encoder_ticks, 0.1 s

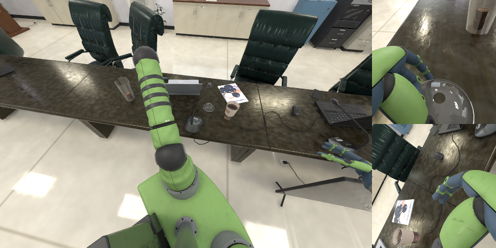R joints 2 16 -2 123 83 32 -35, 581 -93 1124, -1 95 -31, 91 -12 -40, 118, tips 15 -28 141, 23 110 144, 6 110 144. L joints 68 37 0 120 59 -50 34, 187 777 765, 21 45 -87, 91 -42 0, 68, tips 16 17 143, 16 -99 144, 7 -34 76. Torso joints 493. Camera 12 60 1595, 32 46 -83, 83 -56 0
2068,2231,2022,3453,2997,2413,1645,118,15,-28,141,23,110,144,6,110,144,2821,2464,2048,3418,2717,1480,2431,68,16,17,143,16,-99,144,7,-34,76,493

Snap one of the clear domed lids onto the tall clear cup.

2068,2231,2022,3453,2998,2413,1643,118,15,-28,141,23,110,144,6,110,144,2826,2453,2054,3423,2721,1481,2423,65,15,15,143,16,-95,144,7,-34,77,494
